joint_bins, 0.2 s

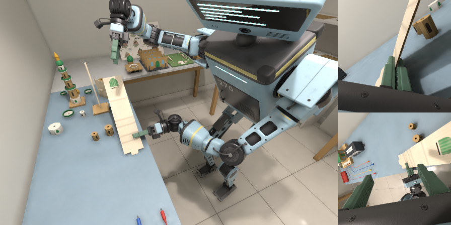R joints 121 60 -54 100 -81 87 63, 558 -287 350, 43 45 -79, -21 -80 -56, 81. L joints 65 -7 -74 75 -60 -66 40, 577 -130 35, 99 -12 0, -7 -66 -75, 2. Torso joints 340. Base. Camera 705 402 626, -39 -65 -65, -86 51 0

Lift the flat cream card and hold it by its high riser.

127 131 133 124 136 129 110 188 120 125 139 128 119 136 183 0 128 128 128 128
